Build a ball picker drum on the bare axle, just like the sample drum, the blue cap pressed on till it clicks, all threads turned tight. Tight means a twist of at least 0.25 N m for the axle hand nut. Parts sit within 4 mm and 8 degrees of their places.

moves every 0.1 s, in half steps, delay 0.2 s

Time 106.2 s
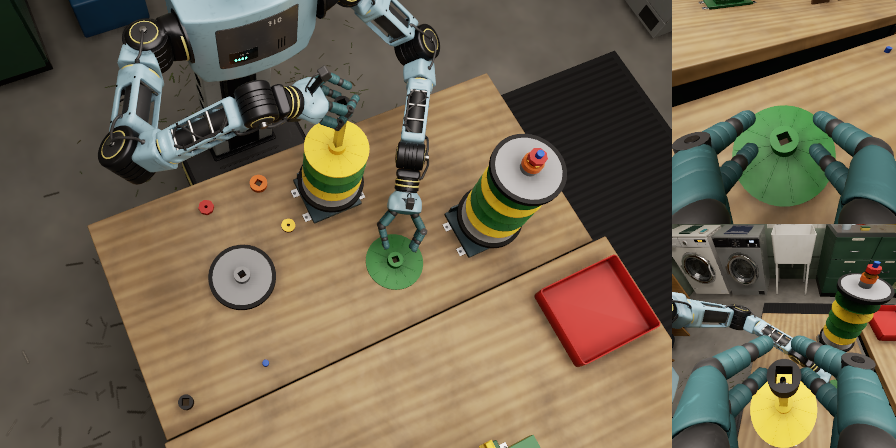C567 R535777428577550540547500412015t519483629i519514628m481523631r481477631e430792400 L579879389494550414400500507053t519535631i519466631m481466631r481534631e587844512

hold
hold
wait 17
R505508507 L498508487498498499500
R511520512499500502500 L497520473
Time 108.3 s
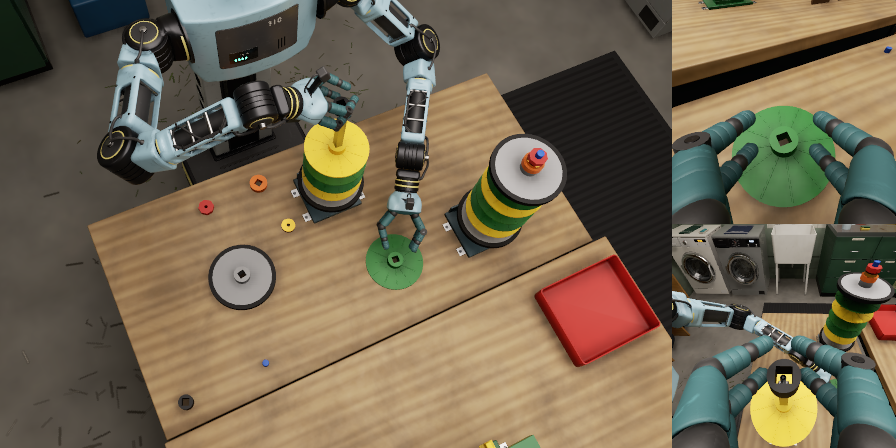C567 R535778427577550540547500412015t519483629i519514628m481523631r481477631e429792400 L579879388494550414400500507053t519535631i519466631m481466631r481534631e587844512

R511534512 L494534464
R508544507 L497540463
R500550503 L497538473
R497552503 L497536485t500494500i500506500m500506500r500494500
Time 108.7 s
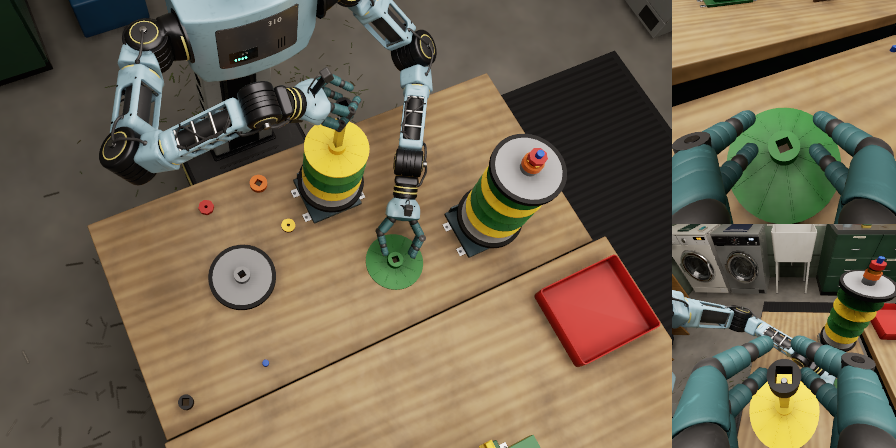C567 R537782429576551540547500412015t519483629i519514628m481523631r481477631e430794400 L578883384495550413400500506053t519535631i519466631m481466631r481534631e584846507

R497554503 L498524493t500488500i500512500m500512500r500488500
R497558503 L498516499t500488500i500512500m500512500r500488500
R499574502e483534501 Lr500492500
R499594502e479542503 L499496502t500499499i500503499m500504499r500496499
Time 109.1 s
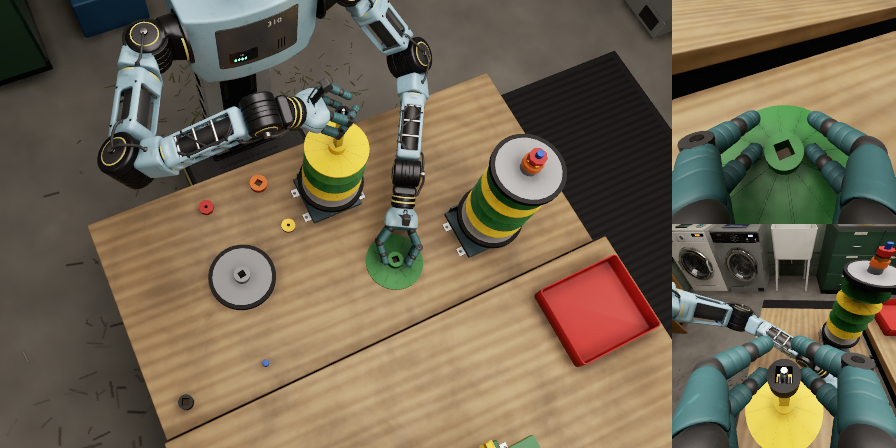C567 R536791429576551540547500412015t519483629i519514628m481523631r481477631e428799400 L578888381495550413400500506034t519525631i519474631m481474631r481526631e582847504

R499608502e475548505 L499478502t500498499i500506498m500509497r500491497
R497610500e474550506 L496456502500502500500i500505498
R497596503 L492420503500508500500t500498499
R497574503 L485394508500516500500e543452505
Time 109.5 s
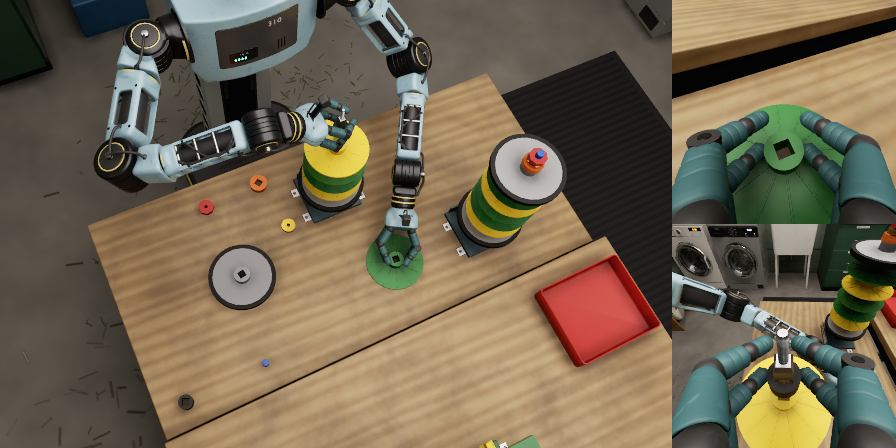C567 R537807429576551540547500412015t519483629i519514628m481522631r481477631e423806400 L578886381495550413400500506025t519522630i519480630m481474631r481526631e583846505

R497548503t500497501i500504501m500496499r500505499 L475374513500526500500
Rt500491502i500512502m500503500r500497500 L467364517500536500500
Rt500487502i500516503m500508501r500492501 L459362520500544500500
R496498499t500489501i500514502m500509500r500491500 L455358522500550500500
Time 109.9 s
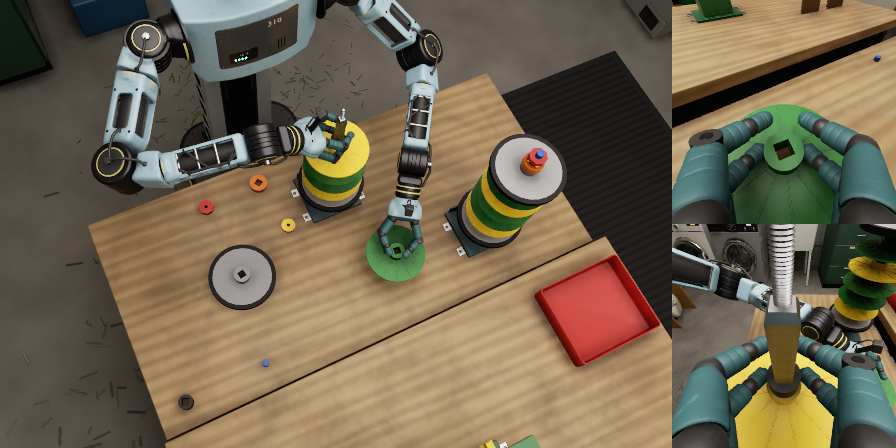C567 R536817429576551540547500412022t519480630i519518629m481524631r481477631e421810401 L575868383485550415402500517022t519521629i519482629m481474631r481526631e590838506

R477488490 L454358523500552500500
R456478478m500503500r500497500 L454358523500552500500
R433472464500502500500 L455358525499552502500
R424474450500504500500 L457356526499552502500
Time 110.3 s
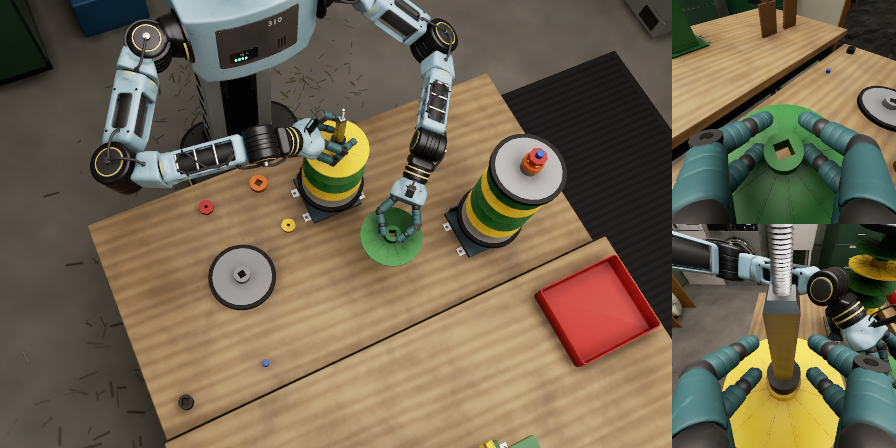C567 R534816427576551540547500412046t519469631i519531631m481532631r481468631e419810401 L568847386464551422409501542022t519521629i519482629m481474631r481526631e596829505

R430490434500514500500 L460356529499552502500
R441512418500522500500 L461358530500552500500
R451532400500534500500 L464358532500550500500
R455544387500540500500 L466358534500550500500e494440439
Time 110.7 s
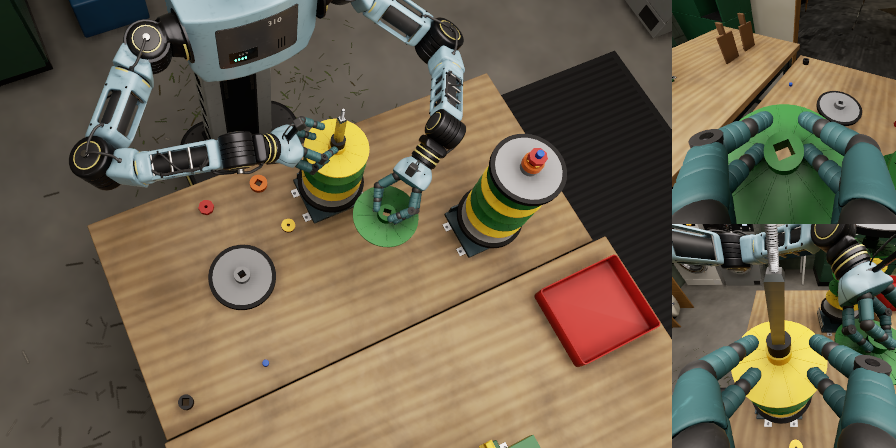C567 R523813418579551536541500409046t519469631i519531631m481531631r481468631e407810404 L561824391444550435424500565022t519521629i519482629m481474631r481526631e597822499

R457550378500544500500 L469358536499548502500
R458552374500544500500 L470356541499548502500
R461552374500542500500 L472356542499548502500
R465550378498538499500e474500515 L471360543500548500500
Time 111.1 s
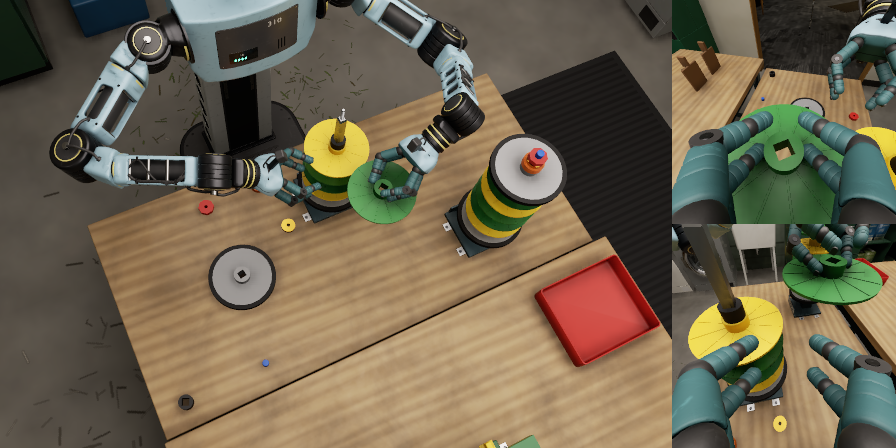C567 R516821398585550517520500402046t519469631i519531631m481531631r481468631e398811409 L556802396428550451444500583022t519521629i519482629m481474631r481526631e595813490

R468544393498532499500 L467370551500546500500
R475536413497526500500 L459386560500546500500
R483522446499518502500 L452414575500542500500
R492510472 L444442586500540500500
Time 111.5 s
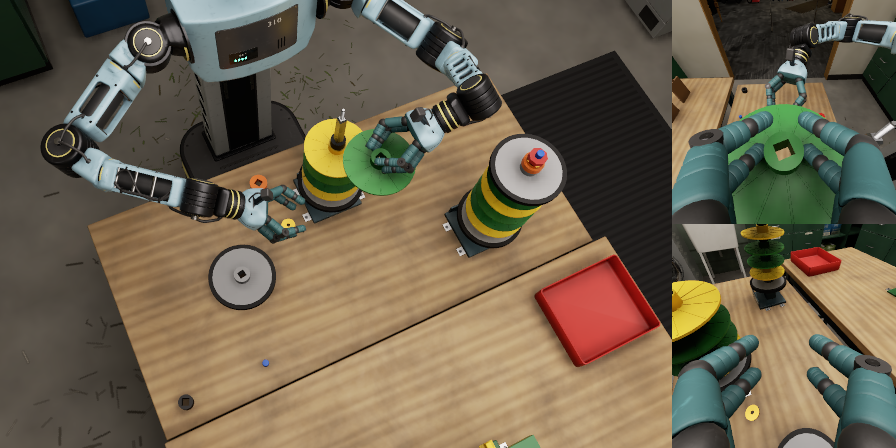C567 R511828380587550501501500400046t519469631i519531631m481531631r481468631e394811411 L551781404418550471467500594022t519521629i519482629m481474631r481526631e591801480

L436474596500536500500
R500500500 L434500601500532500500e514524520
L440514591502526501500
L453516573502518501500
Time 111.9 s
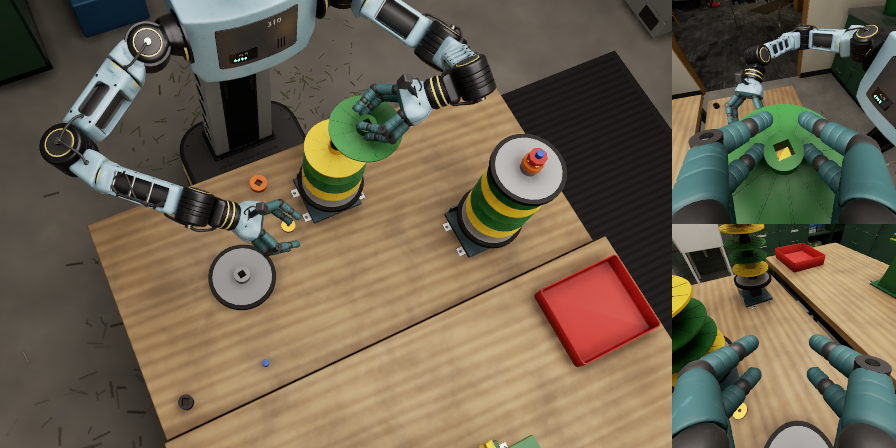C567 R510830376586550497497500400046t519469631i519531631m481531631r481468631e394812411 L541775418415551488487501599022t519521629i519482629m481474631r481526631e591800480

L471512546502512501500
hold
hold
hold
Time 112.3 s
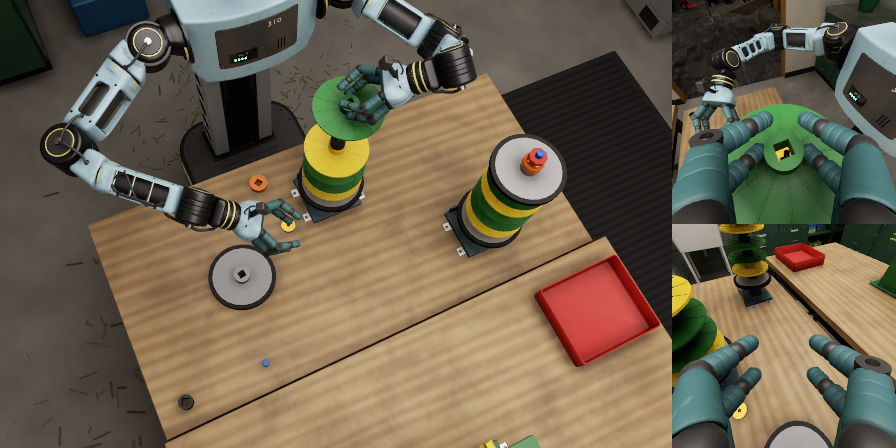C567 R510830376586550497497500400046t519469631i519531631m481531631r481468631e394812411 L536777428414550495495500600022t519521629i519482629m481474631r481526631e593804483

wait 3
R500498503 L499500504
hold
R502498504
hold
R500498503
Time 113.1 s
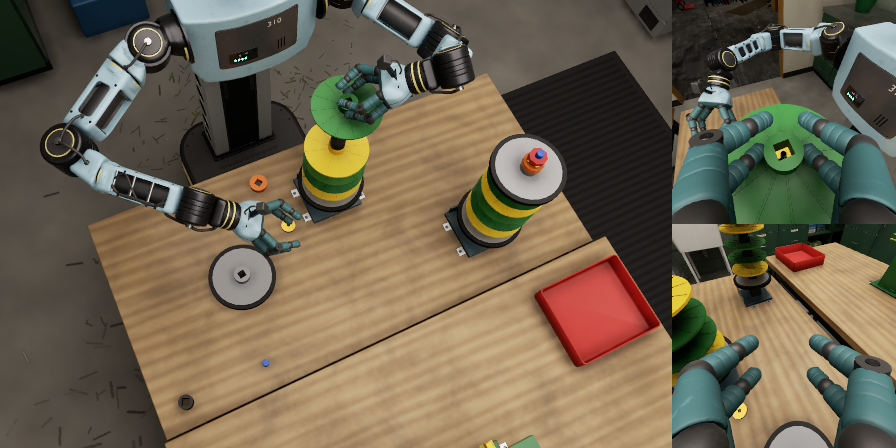C567 R510830376586550497497500400046t519469631i519531631m481531631r481468631e394812411 L535777428414550496495500600022t519521629i519482629m481474631r481526631e593804483

hold
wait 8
L493512502
L487524502498500499500
L487540502
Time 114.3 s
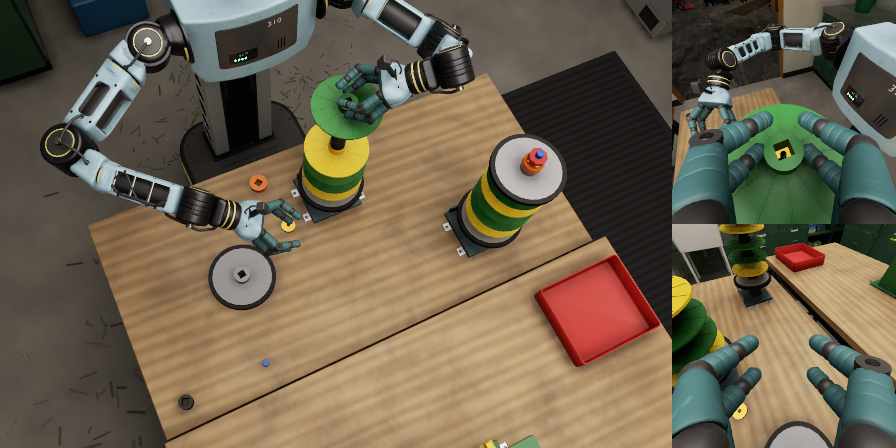C567 R510830376586550497497500400046t519469631i519531631m481531631r481468631e394812411 L535778428414550496495500600022t519521629i519482629m481474631r481526631e593804483

L492548503
L496552502
L499556502
L500562503
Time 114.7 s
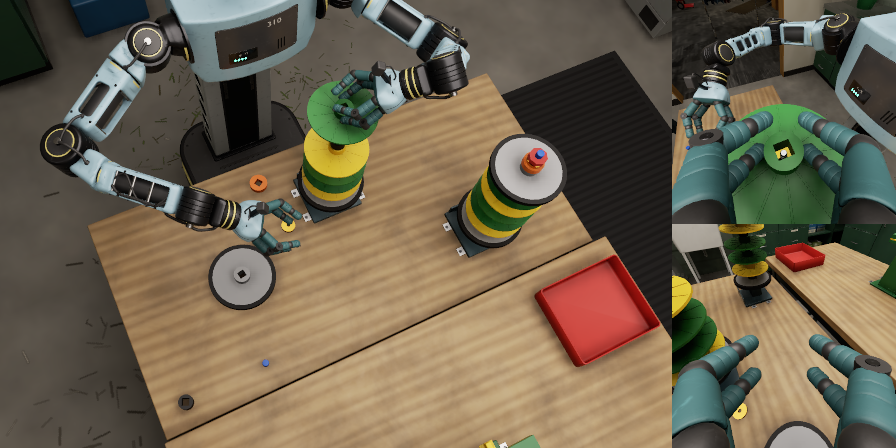C567 R510830376586550497497500400046t519469631i519531631m481531631r481468631e394812411 L533785428414550495495501600022t519521629i519482629m481474631r481526631e594809485

L500572503
L499588504
L500602503
L500596503
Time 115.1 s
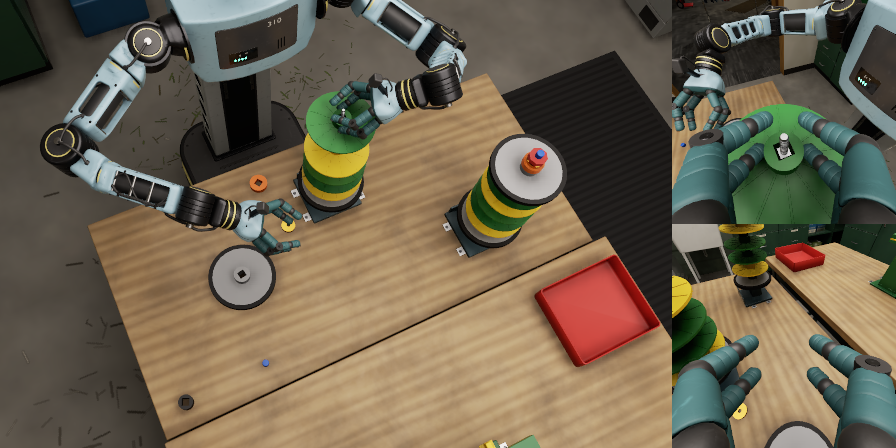C567 R510830376586550497497500400046t519469631i519531631m481531631r481468631e394812411 L533796428414550495495501600022t519521629i519482629m481474631r481526631e595815489

L500580503
L500550503t500504501i500496501m500504499r500496499
L500528503t500510502i500489502m500497500r500503500
L500508503t500513501i500484502m500492500r500508500
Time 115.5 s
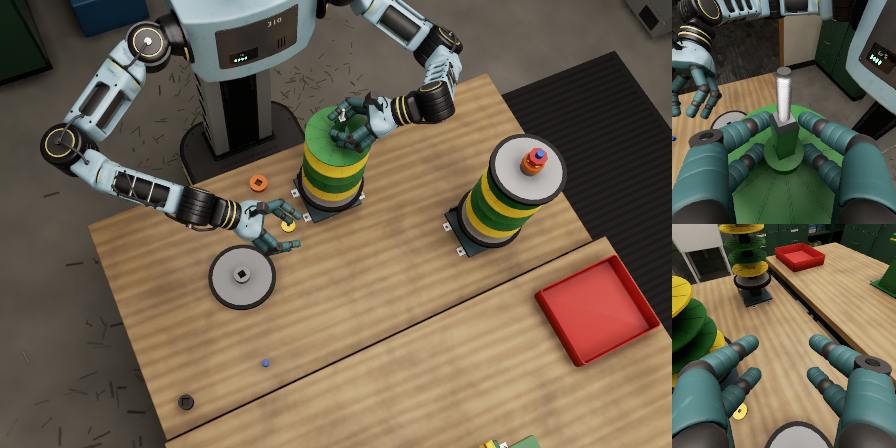C567 R510830376586550497497500400046t519469631i519531631m481531631r481468631e394812411 L534810428414550495495501600023t519521630i519482629m481474631r481526631e595822494

L503498503t500510501m500491500r500509500
L519488503m500493500r500507500
L540482506m500497500r500503500
L563474507
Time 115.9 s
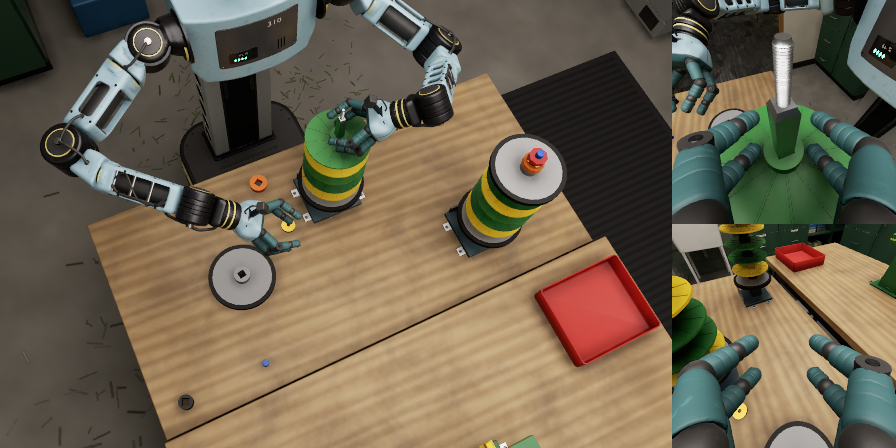C567 R510830376586550497497500400046t519469631i519531631m481531631r481468631e394812411 L534811428414551496495501600050t519534631i519467631m481466631r481534631e595822495

L573472510
L564478515500496500500
L547484525500492500500e517486536
L536488538500486500500
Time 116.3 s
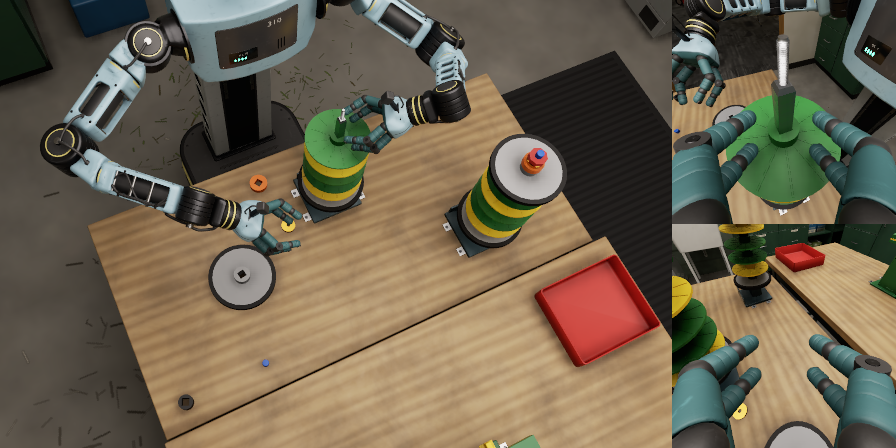C567 R510830376586550497497500400046t519469631i519531631m481531631r481468631e394812411 L545807429414550495495501600052t519534631i519466631m481466631r481534631e597820496

L531484550500482500500
L531478556502482501500
L529472552502482501500
L521478537
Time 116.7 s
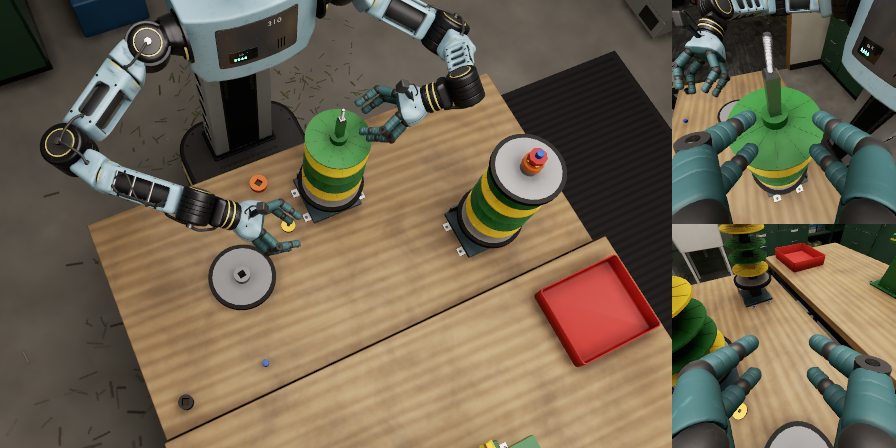C567 R510830376586550497497500400046t519469631i519531631m481531631r481468631e394812411 L550804435415550487486501599052t519534631i519466631m481466631r481534631e600818506

L511486520
hold
hold
hold
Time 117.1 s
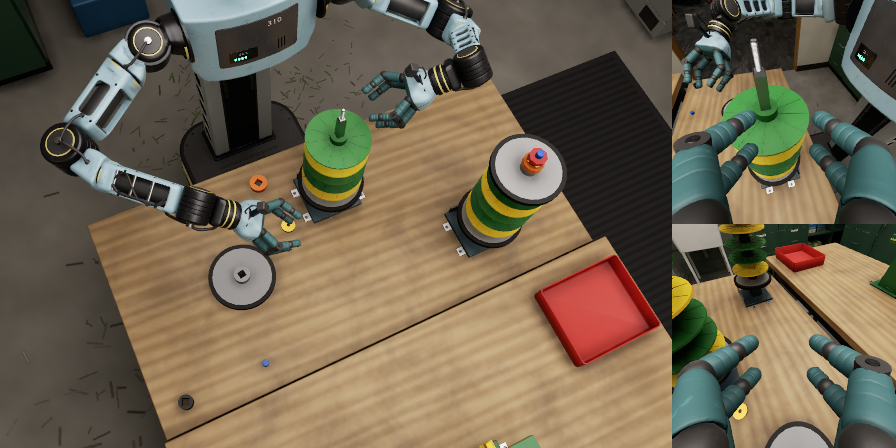C567 R510830376586550497497500400046t519469631i519531631m481531631r481468631e394812411 L553802440415550483481500598052t519534631i519466631m481466631r481534631e602817512

hold
B499497503
B495490511
B491478524
B486466537
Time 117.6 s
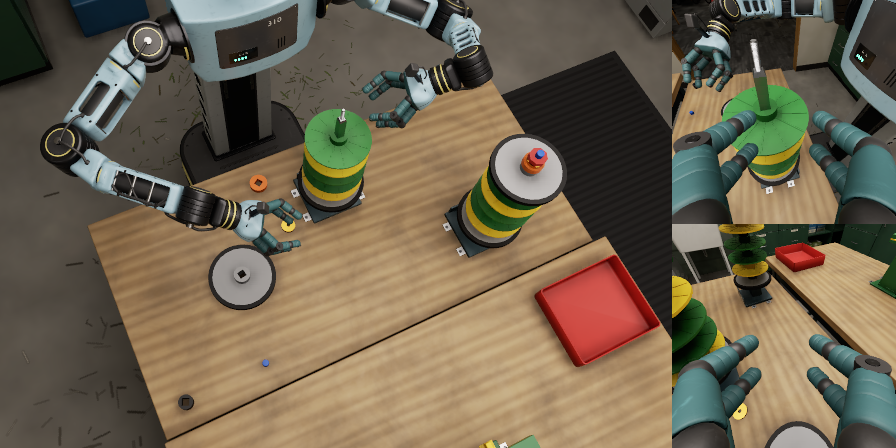C567 R511830376586550498498500400046t519469631i519531631m481531631r481468631e394812410 L553802440415550483480500598052t519534631i519466631m481466631r481534631e600817514

B482456549
B479447558
B477441565
B476437569
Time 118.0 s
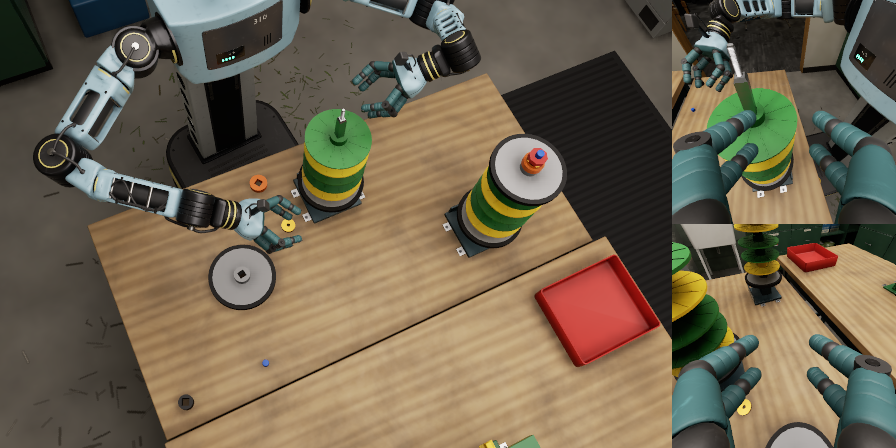C567 R509830380586550507509500400046t519469631i519531631m481531631r481468631e389811399 L545802448417550474470500595052t519534631i519466631m481466631r481534631e581817528

L498500499 B476436570
B476437569
B477440565
B479446559
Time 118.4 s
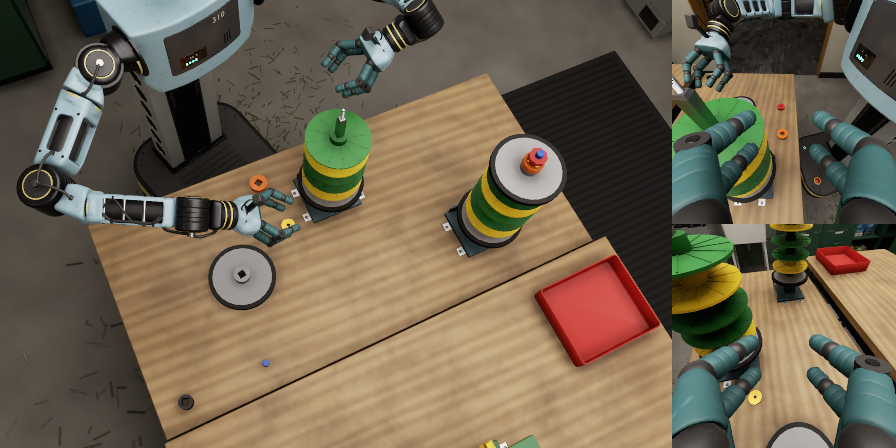C567 R507830385583550524528500404046t519469631i519531631m481531631r481468631e386812380 L528802459424550458452500588052t519534631i519466631m481466631r481534631e548817544

B483455550
B486465539
B490476527
B495488514
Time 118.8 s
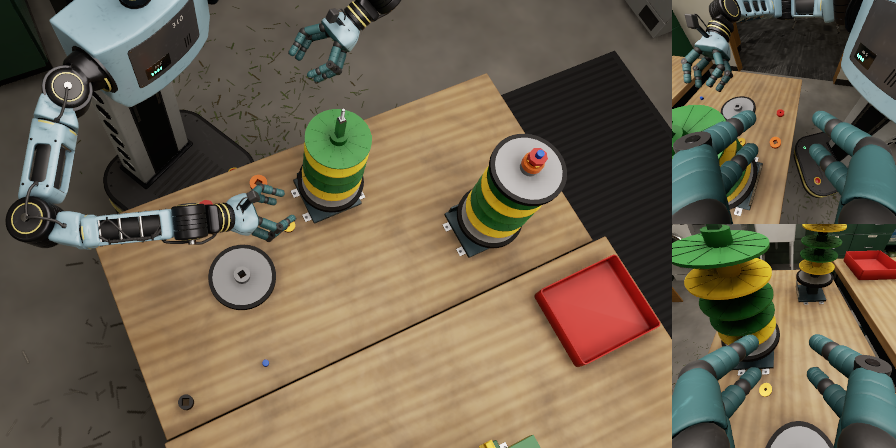C567 R503830389578550537543500410046t519469631i519531631m481531631r481468631e385812366 L513801465432550447438500579052t519534631i519466631m481466631r481534631e521817552

hold
hold
hold
hold
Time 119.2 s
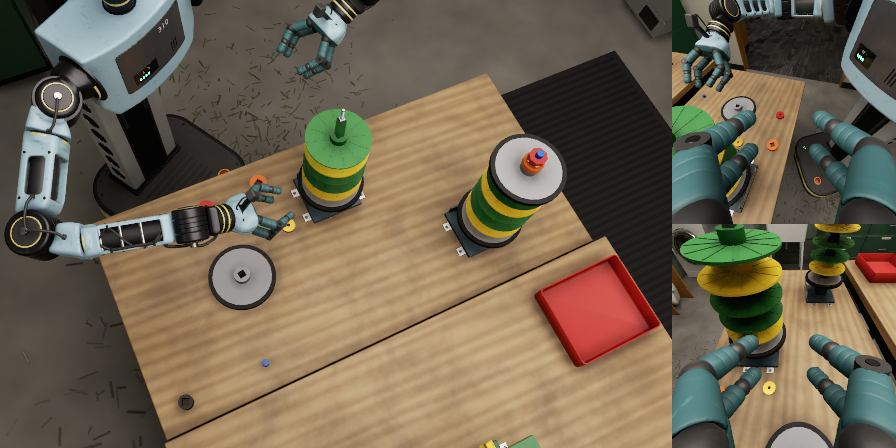C567 R504830390577550540546500411046t519469631i519531631m481531631r481468631e386812364 L510802466434550444435500576052t519534631i519466631m481466631r481534631e517817553

hold
hold
hold
hold
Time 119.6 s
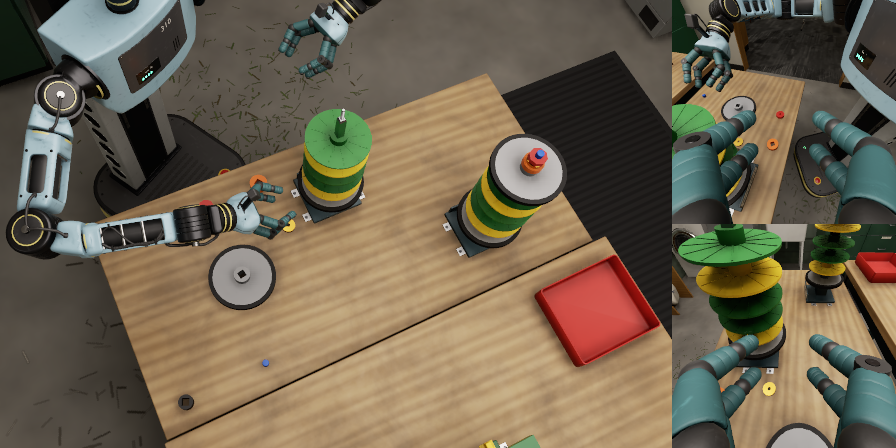C567 R503830390577550540546500411046t519469631i519531631m481531631r481468631e385812364 L510802466434550444436500576052t519534631i519466631m481466631r481534631e517817553

R496512480500506500500
R494526455500514500500
R490544423500522500500
R487556402500528500500
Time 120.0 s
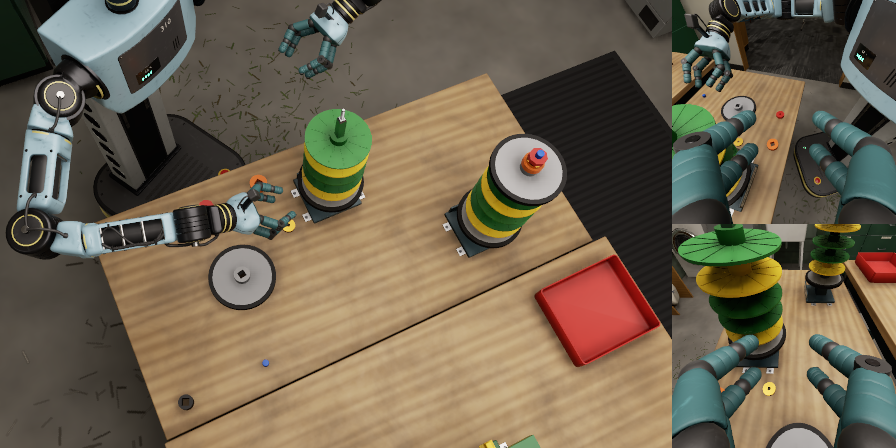C567 R504831389577550539545500411046t519469631i519531631m481531631r481468631e384812364 L511802466434550444436500576052t519534631i519466631m481466631r481534631e517817553

R483564385500534500500
R480568380500536500500
R475568376498536499500
R471568377498534499500
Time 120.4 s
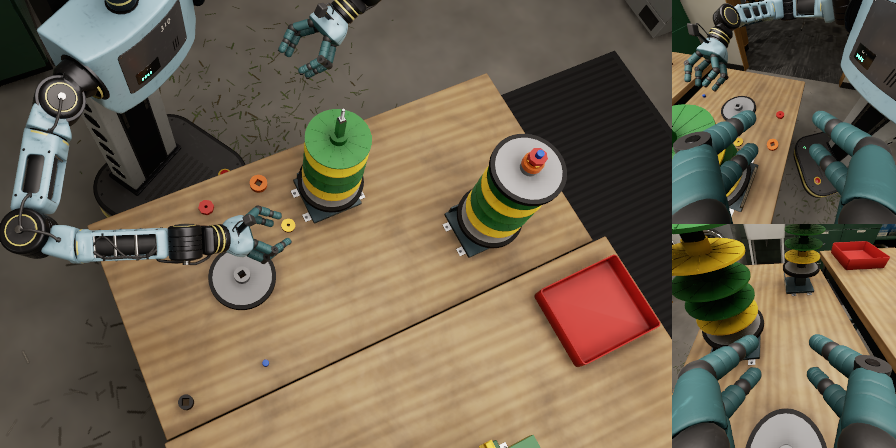C567 R502840373582550527531500405046t519469631i519531631m481531631r481468631e379813365 L511802466434550444436500576052t519534631i519466631m481466631r481534631e517817553

R462566378499534502500
R454564379499534502500
R444560381499532502500
R437558383500530500500
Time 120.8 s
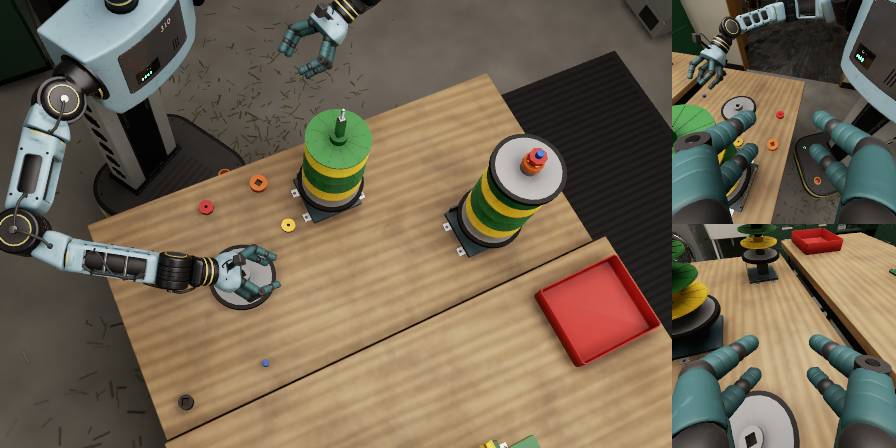C567 R497850353586550511513500401046t519469631i519531631m481531631r481468631e375815366 L510802466434550444436500576052t519534631i519466631m481466631r481534631e517817553

R429552386500528500500e478500505
R421550390500526500500
R414544392497524500500
R407542396497522500500
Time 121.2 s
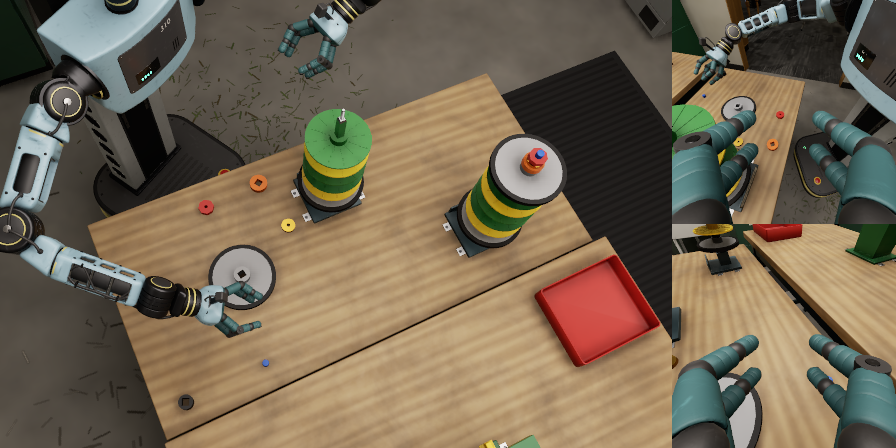C567 R487860334586550497497501400046t519469631i519531631m481531631r481468631e371815367 L510802466434550444436500576052t519534631i519466631m481466631r481534631e517817553

R402538400500522500500
R396536403500520500500
R395534404500520500500
R396534406498518499500
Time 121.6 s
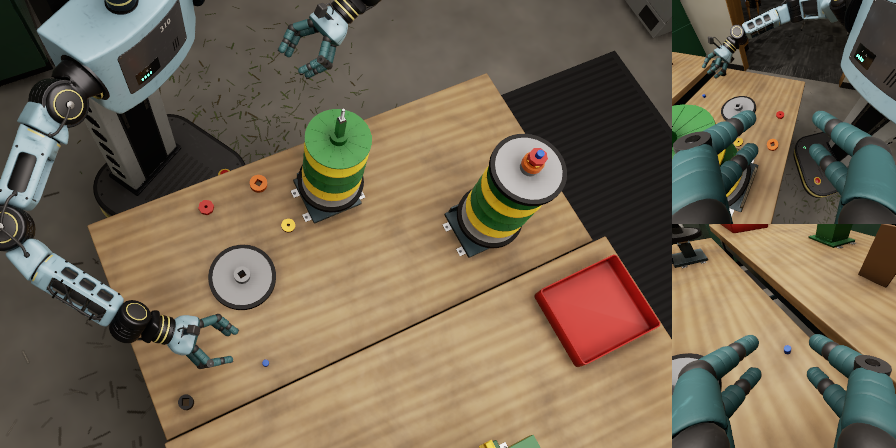C567 R472867317585550487484500401046t519469631i519531631m481531631r481468631e367816369 L510802466434550444436500576052t519534631i519466631m481466631r481534631e517817553

R403536411499518502500
R410538420499516502500e506540511
R432542441499512502500
R453542462500510500500
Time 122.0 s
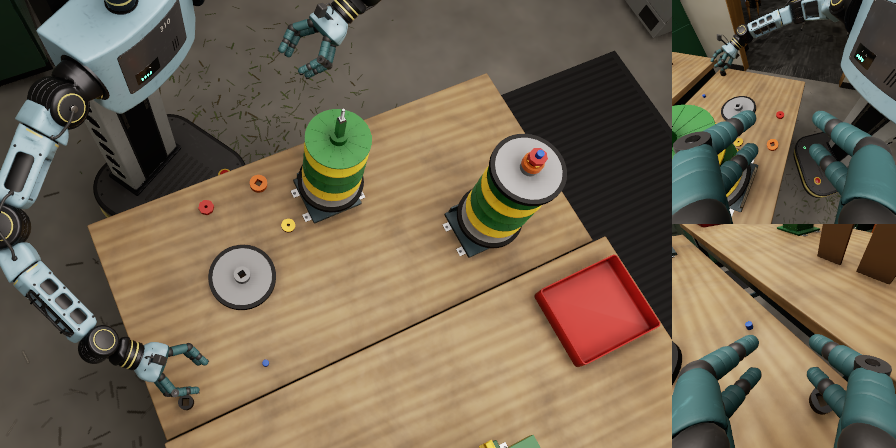C567 R456872301584550478475500403046t519469631i519531631m481531631r481468631e365819370 L510802466434550444436500576052t519534631i519466631m481466631r481534631e517817553

R476532482
hold
hold
hold
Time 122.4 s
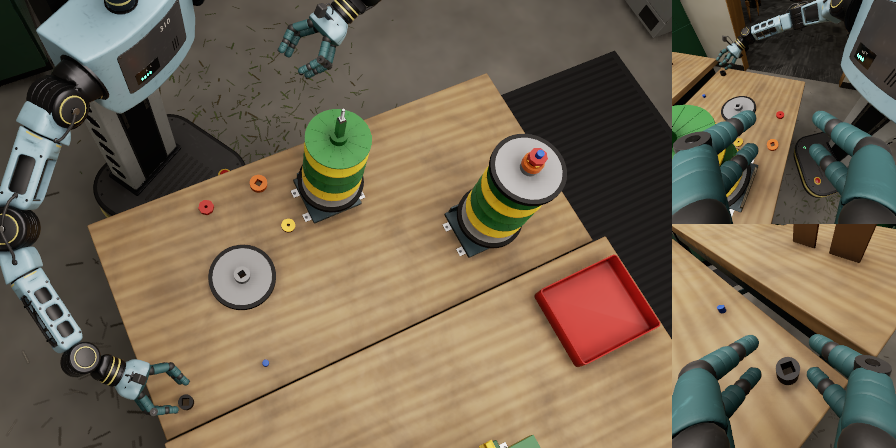C567 R449879295583550474470500404046t519469631i519531631m481531631r481468631e368824371 L510802466434550444436500576052t519534631i519466631m481466631r481534631e517817553

hold
R511508496
R522520493500502500500
R530534489500504500500
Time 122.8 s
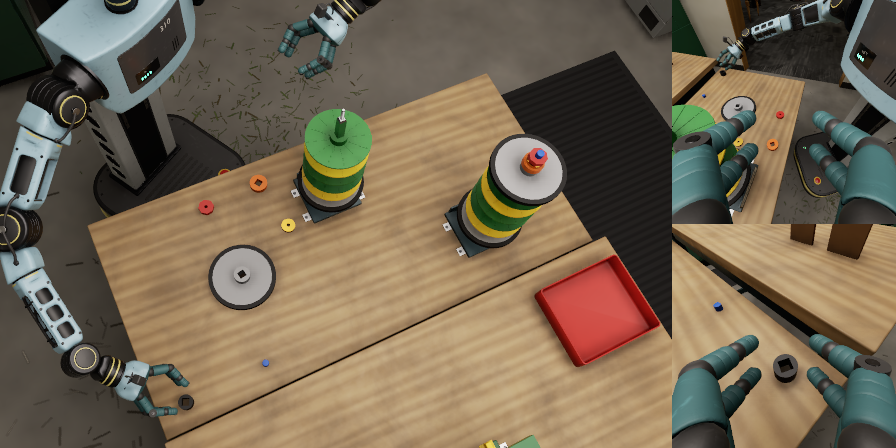C567 R449879294583550474470500405046t519469631i519531631m481531631r481468631e368825371 L510802466434550444436500576052t519534631i519466631m481466631r481534631e517817553

R530538489
R525538492
R515534497t500506500i500494500m500494500r500506500
R507526501t500512500i500488500m500488500r500512500
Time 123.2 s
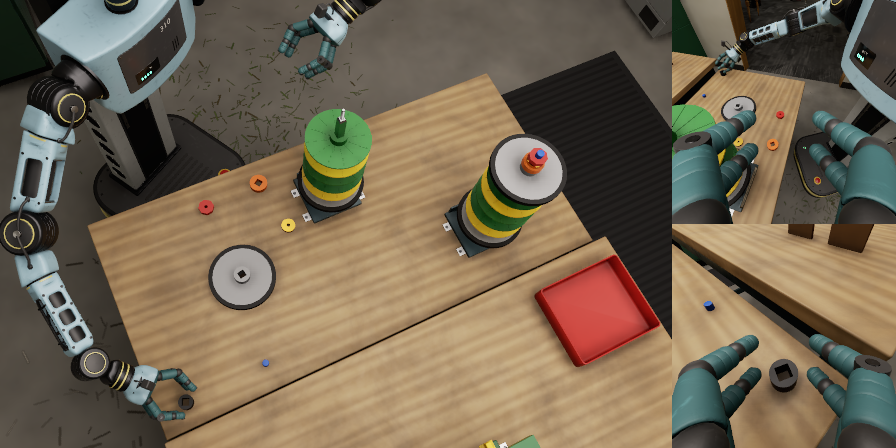C567 R453885292582550473468500405046t519469631i519531631m481531631r481468631e376830371 L510802466434550444436500576052t519534631i519466631m481466631r481534631e517817553

R502516501t500512500i500488500m500488500r500512500
Rt500505500i500494500m500494500r500506500
R500496503t500502499i500495498m500495498r500505498
R500478503t500503498i500493497m500491497r500510497
